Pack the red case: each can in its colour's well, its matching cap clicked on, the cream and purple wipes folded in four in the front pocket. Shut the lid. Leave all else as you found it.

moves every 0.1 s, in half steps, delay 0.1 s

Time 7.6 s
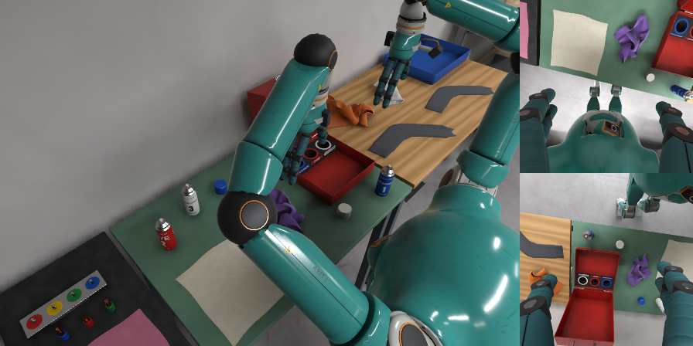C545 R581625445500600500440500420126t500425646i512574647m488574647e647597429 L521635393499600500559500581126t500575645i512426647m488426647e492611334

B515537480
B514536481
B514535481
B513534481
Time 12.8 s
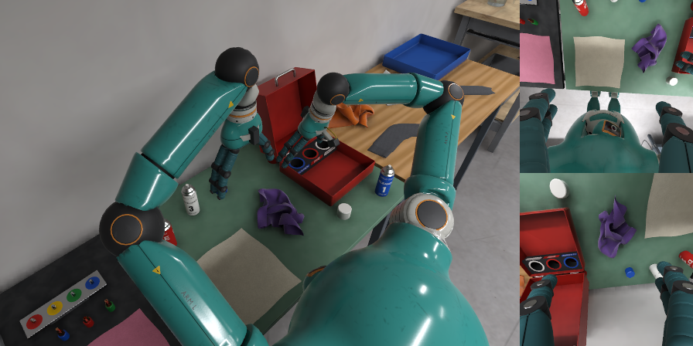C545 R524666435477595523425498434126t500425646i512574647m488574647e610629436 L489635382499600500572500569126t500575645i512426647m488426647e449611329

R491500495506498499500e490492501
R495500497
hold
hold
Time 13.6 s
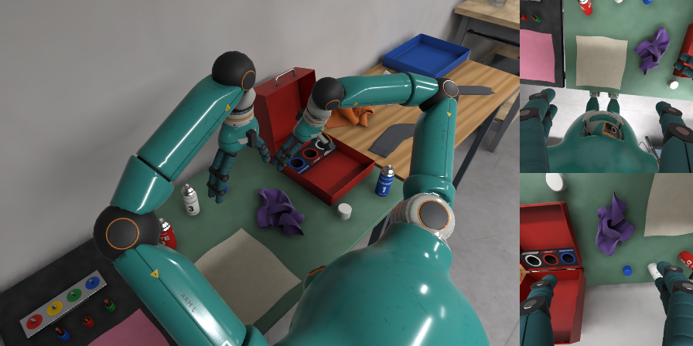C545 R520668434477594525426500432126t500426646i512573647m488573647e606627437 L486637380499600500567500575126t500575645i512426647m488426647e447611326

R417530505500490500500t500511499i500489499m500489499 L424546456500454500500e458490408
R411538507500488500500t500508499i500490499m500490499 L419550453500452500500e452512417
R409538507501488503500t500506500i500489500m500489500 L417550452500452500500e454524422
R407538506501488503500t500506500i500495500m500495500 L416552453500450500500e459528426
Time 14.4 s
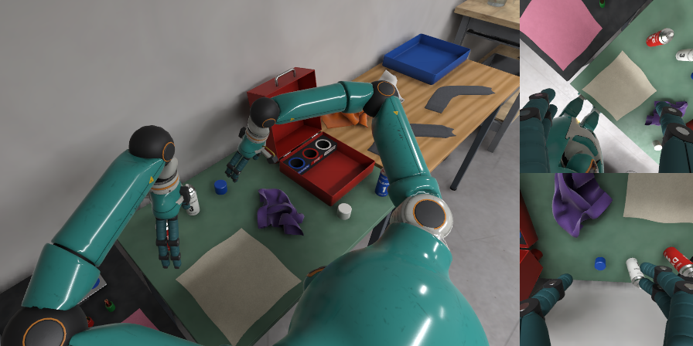C545 R481683436473594521439500421087t500447646i512551647m488551647e572631441 L451659360500600500500500600126t500575645i512426647m488426647e430616292

R409536507499486502500t500502500i500499500m500499500e421522487 L419550453500450500500
R408538505502488501500t500505500i500496500m500496500e423520481 L419550453499450502500
R410536506502488501500t500500499i500504500m500504500 L419550453499452502500
R411540507502488501500 L419552453500452500500
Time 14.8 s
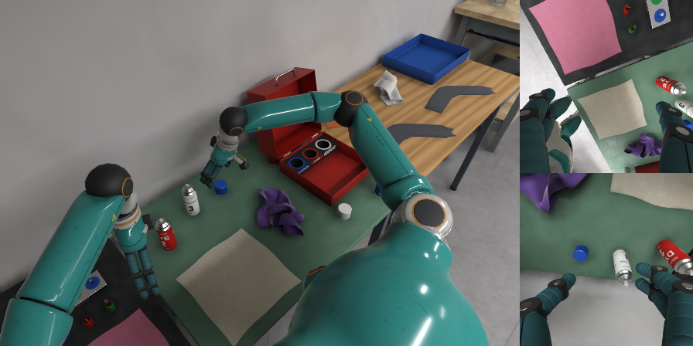C545 R461691437472594518447500415079t500451646i512546647m488546647e554636438 L433670349500600500463500593126t500575645i512426647m488426647e426623277

R416532507501490503500 L421546454500452500500
R437528504501492503500 L431540460499458502500
R460520501501494503500 L448532470499470502500
R482510503 L474518484500484500500
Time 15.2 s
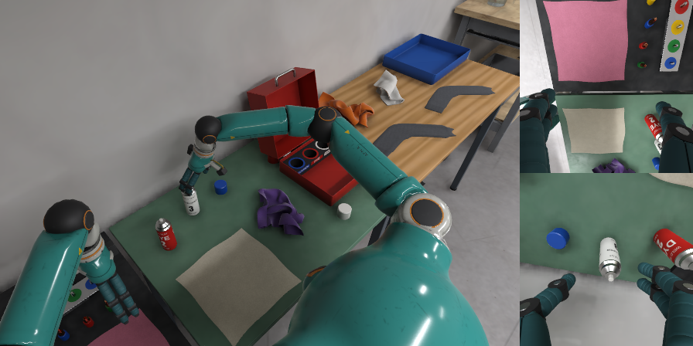C545 R444698437470594515454499411082t500450645i512549647m488549647e538643432 L417680340500600500435500576126t500575645i512426647m488426647e425630266

R494502501
L500498500
hold
hold
hold
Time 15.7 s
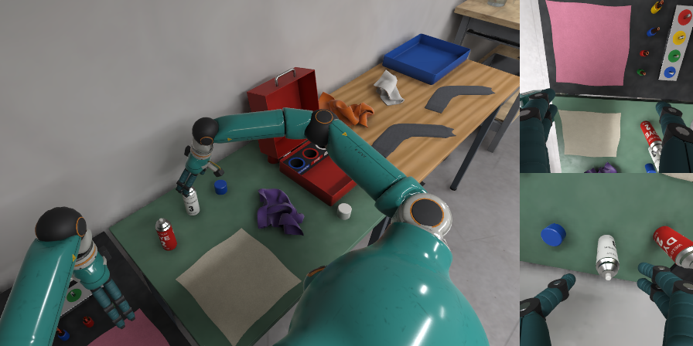C545 R443699437469594515454499411082t500450645i512549647m488549647e536644431 L414681338500600500431500573126t500575645i512426647m488426647e426631264

R493518503t500506500i500495500m500495500
R487540506
R480556506i500495500m500495500
R477562507i500495500m500495500
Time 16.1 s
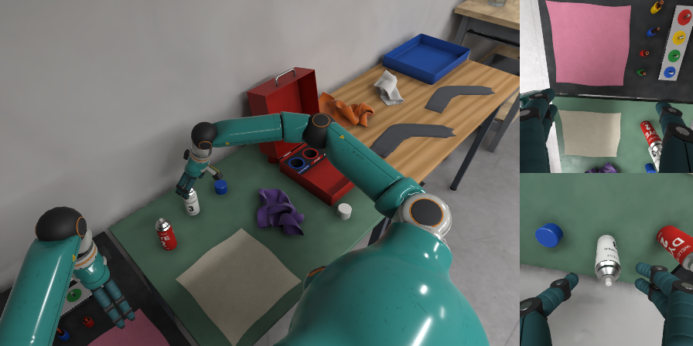C545 R441704438469594515454499411073t500455645i512545647m488545647e535647430 L415681338500600500431500573126t500575645i512426647m488426647e425631264

R480556506i500495500m500495500
R485544505t500504500i500495500m500495500
R492522502t500505500i500495500m500495500
R497506501t500505500i500495500m500495500
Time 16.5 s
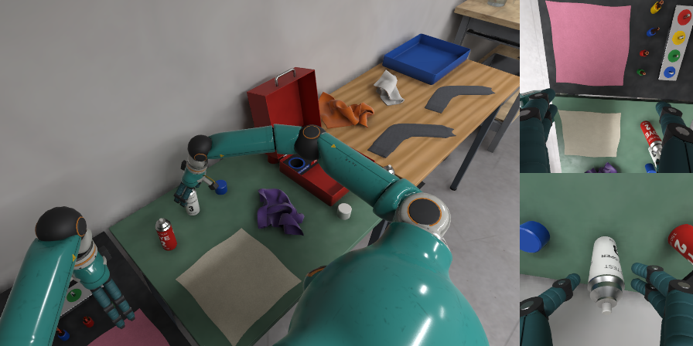C545 R437715439469594515454499411065t500458645i512540647m488540647e530654428 L415681338500600500431500573126t500575645i512426647m488426647e425631264

Rt500505500i500495500m500495500
R500500500t500505500i500495500m500495500
Rt500505500i500495500m500495500
R500500500501500498500t500505500i500495500m500495500
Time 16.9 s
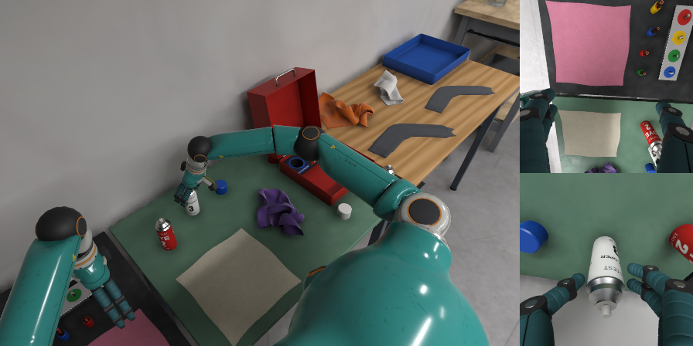C545 R436716439469594515454499411054t500464645i512534647m488534647e530655427 L415681338500600500431500573126t500575645i512426647m488426647e425631264

Rt500505500i500495500m500495500
Rt500505500i500495500m500495500
Rt500505500i500495500m500495500
Rt500499500i500495500m500495500
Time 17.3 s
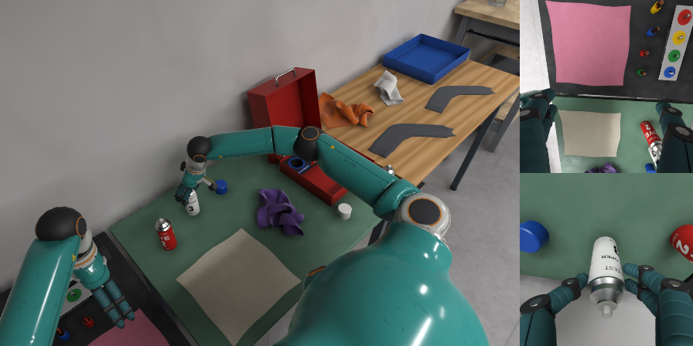C545 R436716439470594516454500411043t500469645i512529647m488529647e529655427 L415681338500600500431500573126t500575645i512426647m488426647e425631264

Ri500495500m500499500
Rt500501500i500499500m500499500
Rt500512497i500495498m500494498
Rt500521494i500489496m500487496
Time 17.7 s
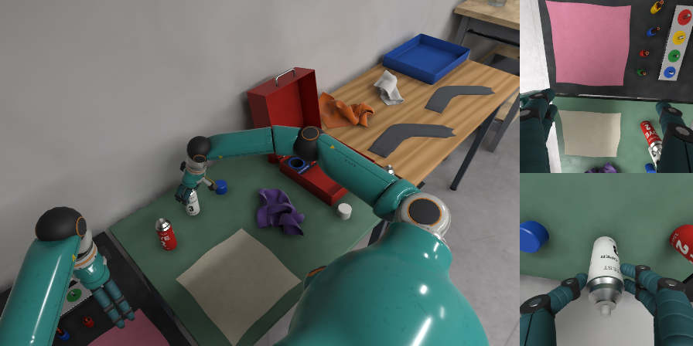C545 R436715439470594516454500411041t500468645i512526647m488527647e529655427 L415681338500600500431500573126t500575645i512426647m488426647e425631264

Rt500525492i500484495m500482495
Rt500523493m500482495
Ri500483495
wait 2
R500478500
R508458502
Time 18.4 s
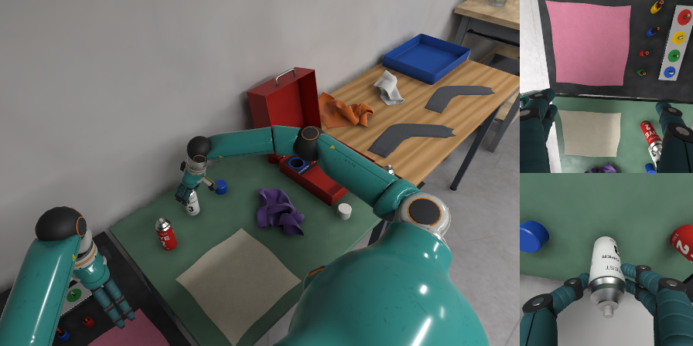C545 R436716439470594516454500411037t500472645i512526646m488526646e529655427 L415681338500600500431500573126t500575645i512426647m488426647e425631264

R537454516499508502500
R570464527500514500500
R588472536500516500500
R593480536500518500500
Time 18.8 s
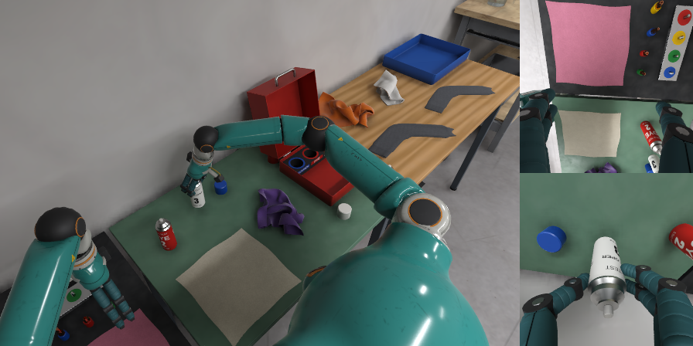C545 R445707443470594517449500414037t500472645i512526646m488526646e537649433 L414681338500600500431500573126t500575645i512426647m488426647e425631264

R596486538498520499500
R596486538498518499500e587474530
R596488538498518499500
R596490538498520499500
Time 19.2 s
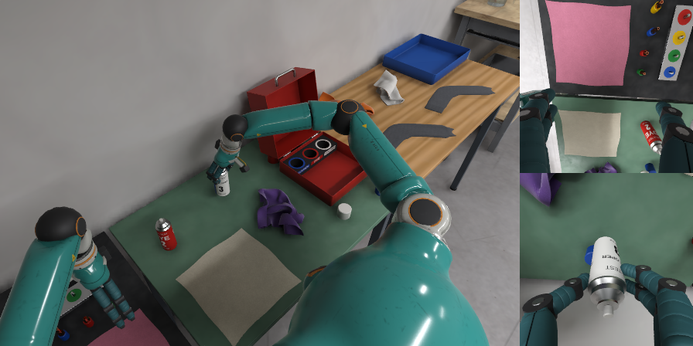C545 R465703452473594521438500422037t500472645i512526646m488526646e557643441 L414681338500600500431500573126t500575645i512426647m488426647e425631264

R596490538501520498500
R596490538501518498500
R597492536498518499500
R597492536498518499500
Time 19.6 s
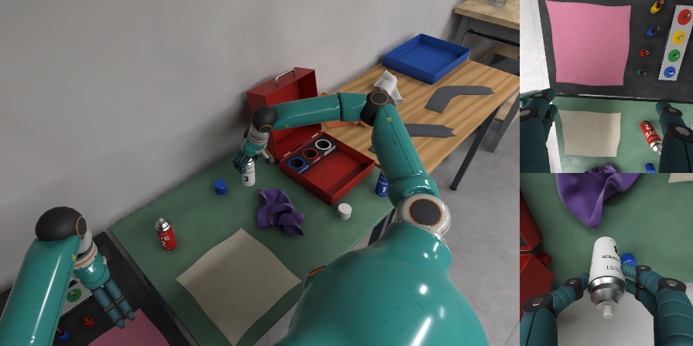C545 R487701460476594525427500432037t500472645i512526646m488526646e576641445 L415681338500600500431500573126t500575645i512426647m488426647e425631264

R596490538498518499500
R595488540500520500500e577492489
R590492548501520498500e569490486 Le504492498
R584494558501518498500
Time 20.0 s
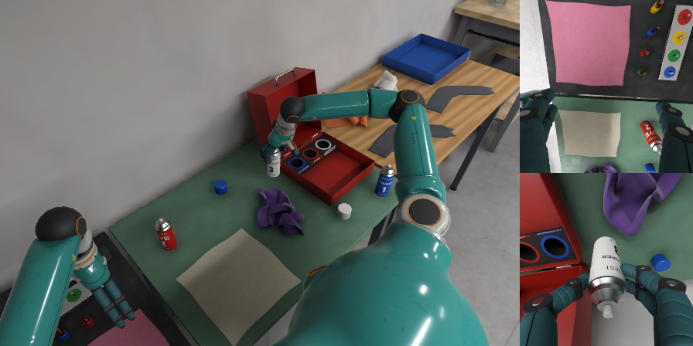C545 R508699469480594528418499443037t500472645i512526646m488526646e595639444 L415681338500600500431500573126t500575645i512426647m488426647e425631264

R579496567500518500500
R575498572498520499500
R574498574501520498500
R574498571501518498500
